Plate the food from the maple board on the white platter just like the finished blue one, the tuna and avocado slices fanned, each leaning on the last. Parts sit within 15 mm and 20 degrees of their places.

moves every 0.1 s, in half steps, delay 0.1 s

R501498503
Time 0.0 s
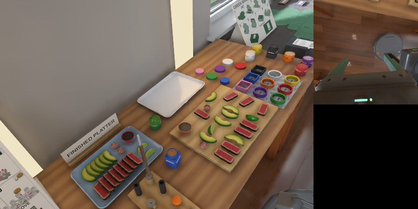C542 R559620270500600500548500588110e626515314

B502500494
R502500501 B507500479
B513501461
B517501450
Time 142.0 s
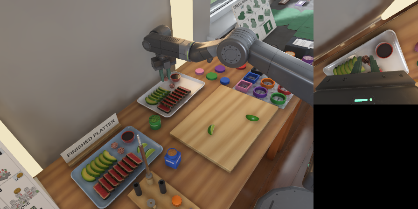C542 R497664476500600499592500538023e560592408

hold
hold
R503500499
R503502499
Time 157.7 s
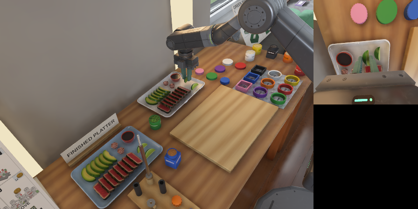C542 R523665473501600500575499433020e573565407

hold
hold
hold
R500496500
hold
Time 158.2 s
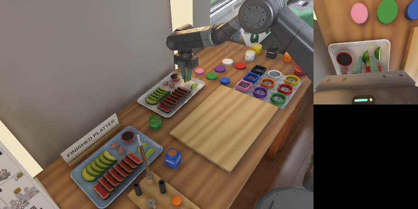C542 R523665473501600500575500434020e573565407

hold
hold
R504514497
R504528497
R501530498
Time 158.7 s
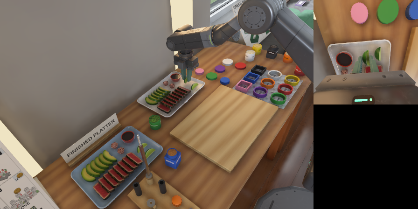C542 R523668473500600500575500434020e572566407

R501522498
R501512498
R501506498499500502508
hold
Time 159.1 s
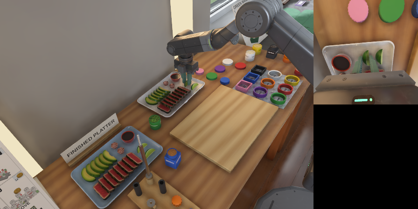C542 R523672473500600500575500434020e572568408

hold
hold
R501496498
R501478498
R504456497
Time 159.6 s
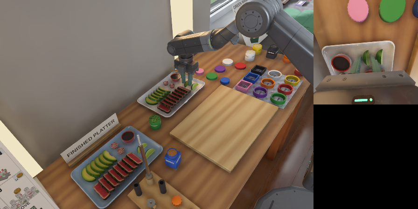C542 R523672473500600499575500434028e572568408

R506426494
R512408486502500501540
R533402465502500501540
R554410443500500500540
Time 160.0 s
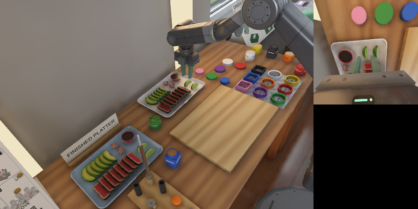C542 R524658472499600500575501434028e575559405

R566422429498500499540
R569434424498500499540
R563446430501500498540
R556454439501500498540
